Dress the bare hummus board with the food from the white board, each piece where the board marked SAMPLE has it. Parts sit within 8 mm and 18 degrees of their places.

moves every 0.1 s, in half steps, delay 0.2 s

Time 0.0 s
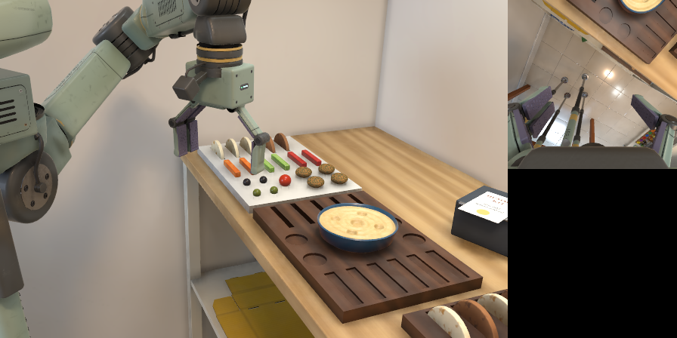C522 R489575438500600500582500443120e441542509

hold
B505500499
B518500497
B534500495
B546500493
B552500491
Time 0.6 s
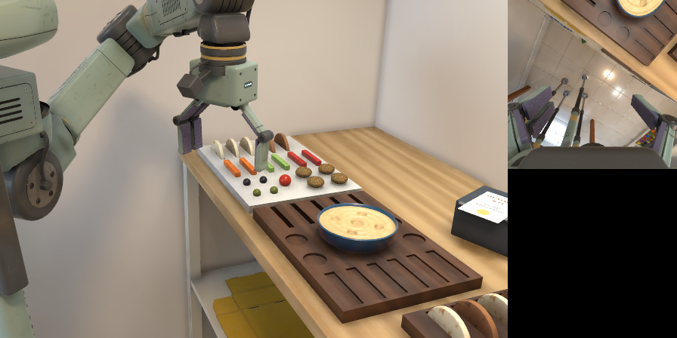C522 R491574441500600501582500442120e443542511

B548499492
B538499494
B524500496
hold
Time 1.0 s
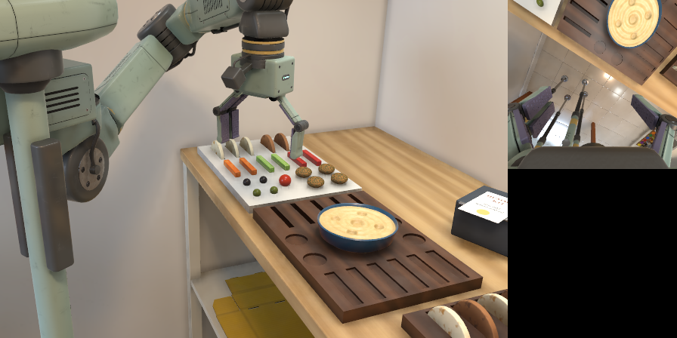C522 R507575457500600500580500440120e460542529

hold
hold
hold
hold
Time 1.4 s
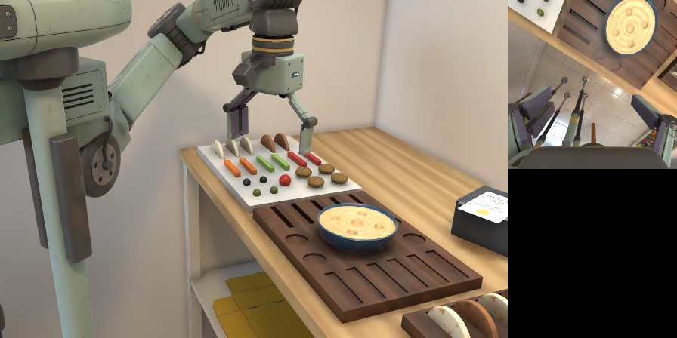C522 R507574458500600500580500440120e462542531

hold
hold
R506500513500498500460
R513500532500494500460
R523500559500490500460
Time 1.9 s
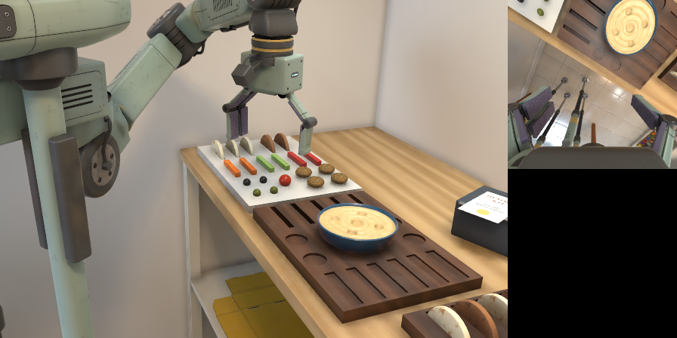C522 R507575458500600500580500440120e462542531

R530502580500488500460
R537504589500486500460
R539506592500484500460e460504515
R538512594501484498460e454488509
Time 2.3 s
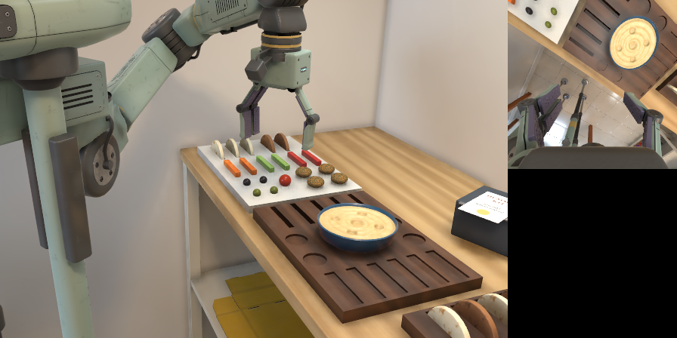C522 R513575472500600500585500447092e456548536

R539516597503484499468e463498510
R539522597503484499500
R540530595501484498500
R538536591501486498500
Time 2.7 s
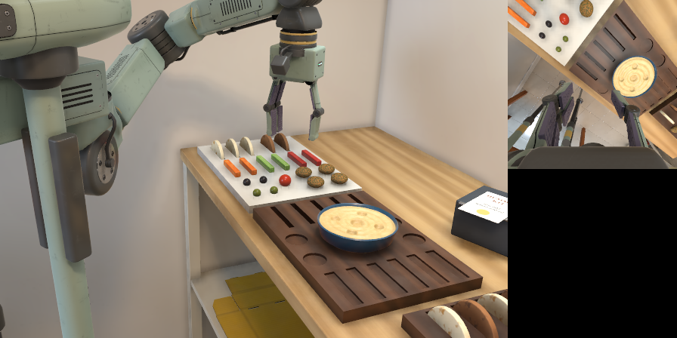C522 R520577490500600500590500456060e450547538

R537542589503486499500
R535550585503486499500e489500503
R532558578501486498500e489498503
R530566573501488498500e496518507
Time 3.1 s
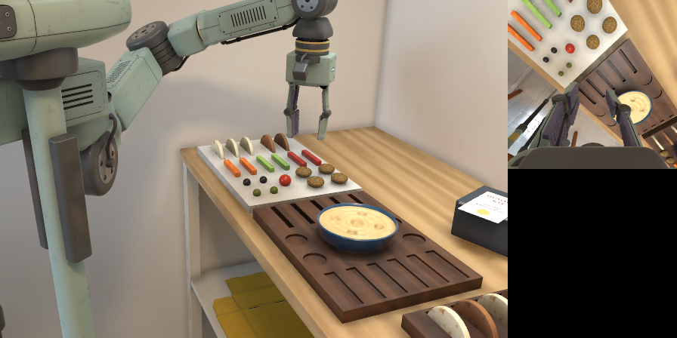C522 R528585510500600500594500466046e449553540

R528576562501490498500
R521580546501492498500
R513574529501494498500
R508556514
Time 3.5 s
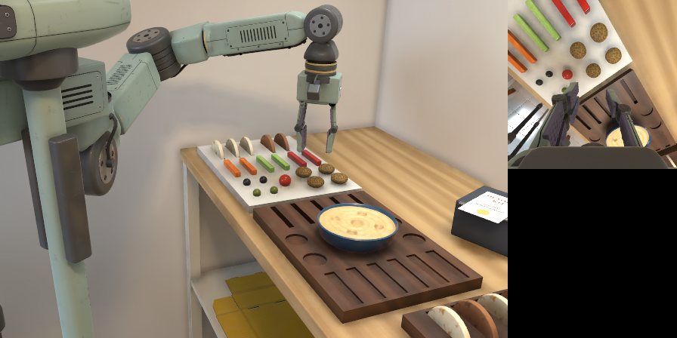C522 R535601527500600500597500475046e448558542

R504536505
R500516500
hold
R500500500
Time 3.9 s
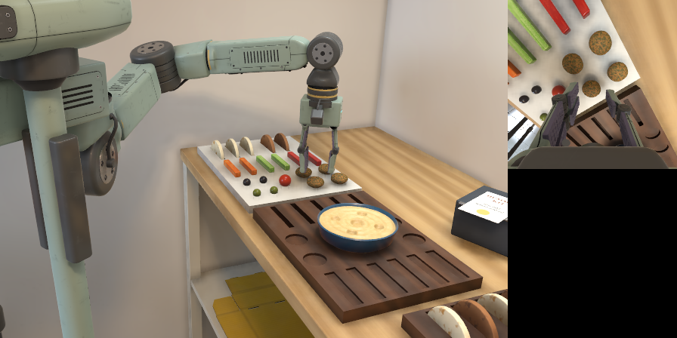C522 R537611530500600500597500477046e448562543

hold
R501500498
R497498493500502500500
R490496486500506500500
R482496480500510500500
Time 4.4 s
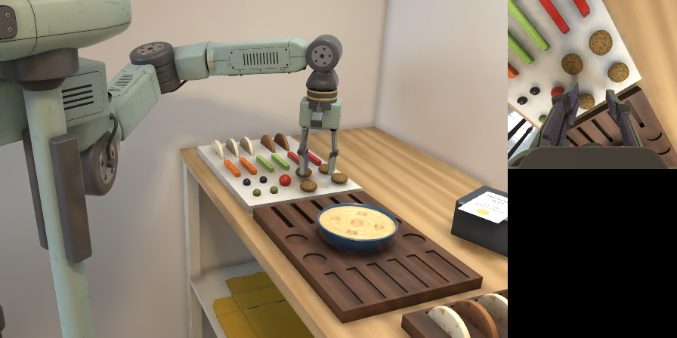C522 R536612530500600500597500477046e448563543

R476498474500512500500
R481504477500508500500
R490506486500504500500
R496504495
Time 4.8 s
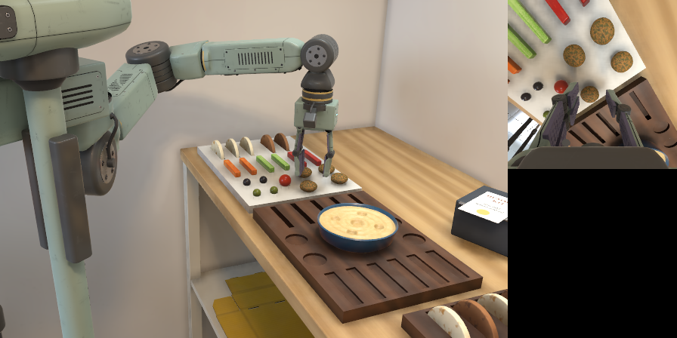C522 R533611526500600500596500471046e445562544

R498500499499502502500
hold
R500500500500500500500
R500502500
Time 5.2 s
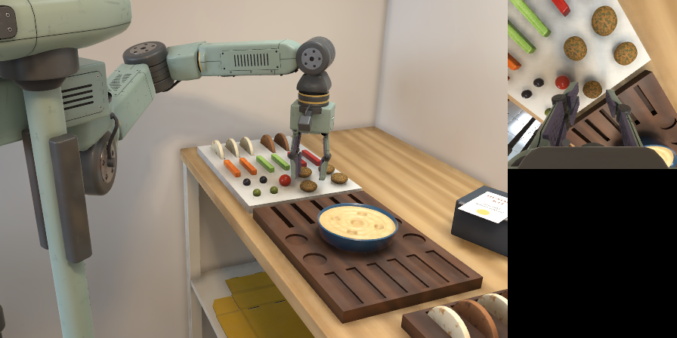C522 R531612524500600500595500468046e444563544

R500514500
R501524498
R501528498
R500524500
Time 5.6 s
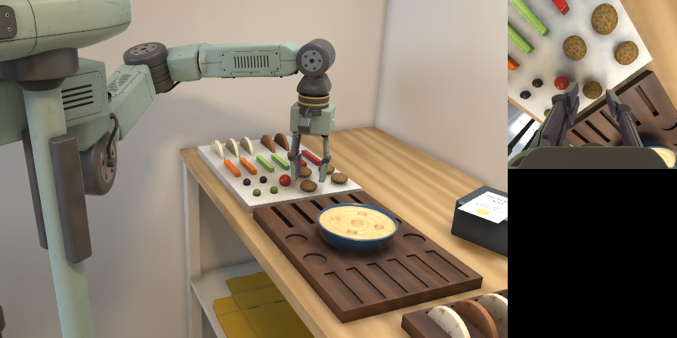C522 R532614524500600500595500469046e444564544

R499516502
R500508500
hold
hold
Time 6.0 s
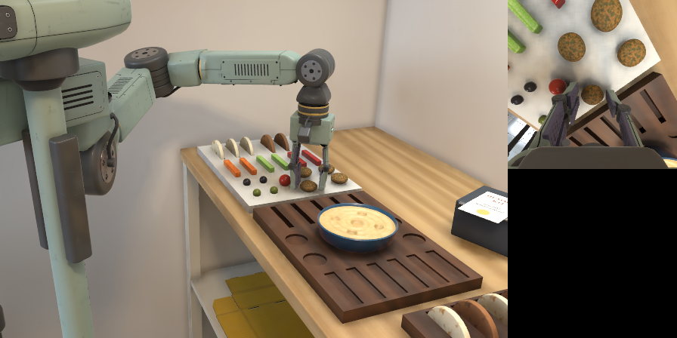C522 R532618524500600500595500469046e444566545

R500500500500500500486
hold
hold
hold
hold
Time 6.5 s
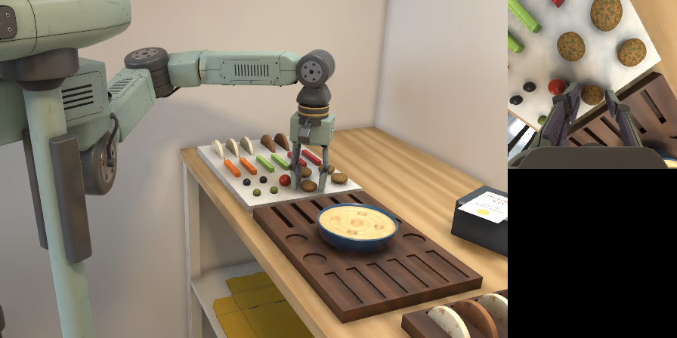C522 R532618524500600500595500469038e444566545

hold
hold
hold
R500484500
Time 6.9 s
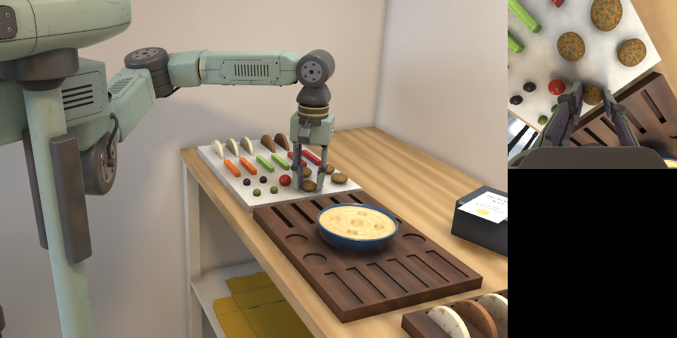C522 R532618524500600500595500469034e444566545

R499466494
R498452468
R497448437500502500500
R496456411500504500500
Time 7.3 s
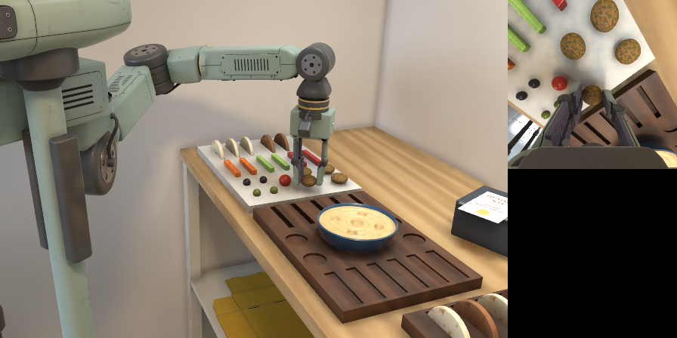C522 R531612521500600500595500469034e444562544

R494474400
R494484393499504502500
R495492391499504502500
R495496394500504500500
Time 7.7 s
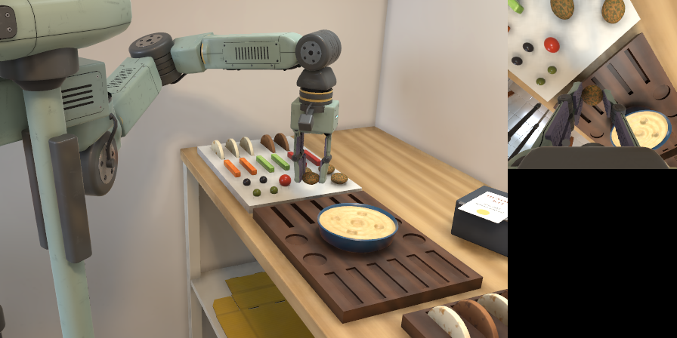C522 R530605500500600500594500466034e451557541

R495498394498504499500
R493500390497504501500
R494500393499504502500
R495502391500504500500
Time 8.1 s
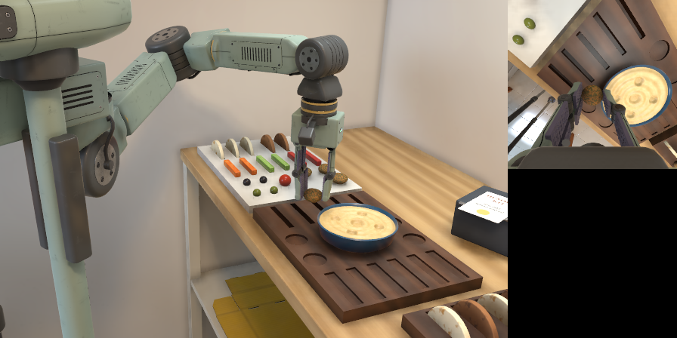C522 R529605477500600500593500464034e461553536

R495508398498504499500
R496526415
R496542441
R499542471
